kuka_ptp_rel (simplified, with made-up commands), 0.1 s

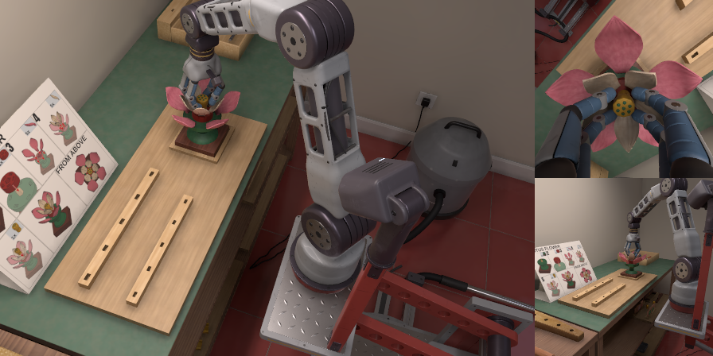R joints 34 18 104 0 57 -82, 726 -282 182, 0 0 -100, 66 75 0, 21, tips 19 -18 147, 18 19 147, -18 19 147, -18 -19 147. Torso joints 352. Base. Camera 356 687 1147, 11 -62 -78, -96 -28 9

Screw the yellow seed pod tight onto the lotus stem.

PTP_REL {A1 -0.11, A2 0.07, A3 -0.07, A4 -0.21, A5 0.07, A6 -12.49}
GRIP(17.3)
SET_thumb({thumb_x 0.0, thumb_y 3.0, thumb_z 0.0})
SET_index({index_x 0.0, index_y -2.7, index_z 0.1})
SET_middle({middle_x 0.0, middle_y -1.7, middle_z 0.1})
SET_ring({ring_x 0.0, ring_y 1.7, ring_z 0.1})
